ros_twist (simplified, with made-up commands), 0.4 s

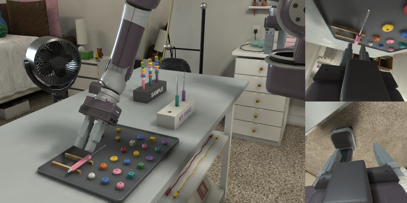R 313 -269 997, 0 0 -100, 0 -100 0, 94. L 434 499 841, -14 65 -75, -95 -30 -9, 23. Base. Camera -163 826 1206, 68 -65 -35, -69 -72 -1

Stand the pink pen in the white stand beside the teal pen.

right_twist: {linear: {x: 0.000, y: 0.000, z: 0.000}, angular: {x: 0.00, y: 0.00, z: 0.00}}
right_gripper: {position: 0.094}
left_twist: {linear: {x: -0.001, y: 0.003, z: -0.009}, angular: {x: 0.01, y: 0.00, z: 0.00}}
left_gripper: {position: 0.023}
cmd_vel: {linear: {x: 0.000, y: 0.000}, angular: {z: 0.000}}
